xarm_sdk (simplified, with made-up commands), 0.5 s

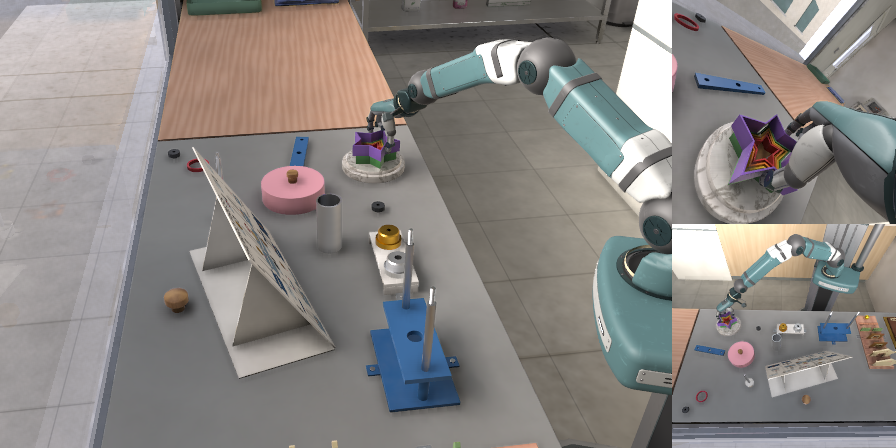R 616 -536 77, 13 -8 -99, 66 -73 14, 43, tips 15 6 124, 15 86 125, 6 44 67. Base. Camera 387 964 873, 18 -80 -57, -98 -22 -1
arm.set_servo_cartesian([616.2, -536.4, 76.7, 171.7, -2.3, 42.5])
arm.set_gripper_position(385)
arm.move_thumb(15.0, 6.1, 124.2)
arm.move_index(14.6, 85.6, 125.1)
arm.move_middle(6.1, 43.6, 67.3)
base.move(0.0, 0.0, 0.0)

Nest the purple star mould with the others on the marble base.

arm.set_servo_cartesian([617.1, -536.6, 55.8, 171.5, -1.7, 43.0])
arm.set_gripper_position(253)
arm.move_thumb(14.8, 10.0, 124.2)
arm.move_index(14.8, 81.3, 125.2)
arm.move_middle(6.1, 43.6, 67.7)
